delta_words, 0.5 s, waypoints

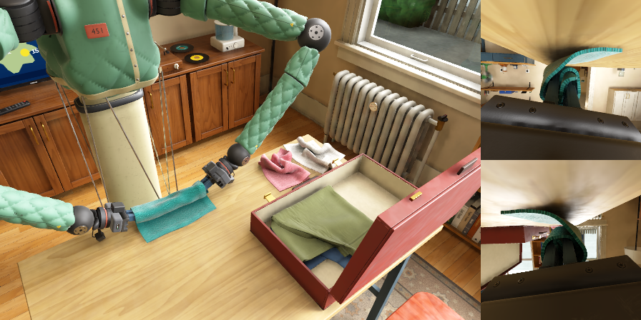R -315 888 802, 80 37 46, -55 16 82, 8. L -152 888 912, -73 38 -56, 54 -17 -82, 9. Base. Camera 939, 0 63 78, 100 -1 0

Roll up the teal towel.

R left 13 down 18 away 19 tipaway 9 tipleft 5 close 1 L left 11 down 19 away 18 tipaway 8 tipleft 6 close 1 B500500500
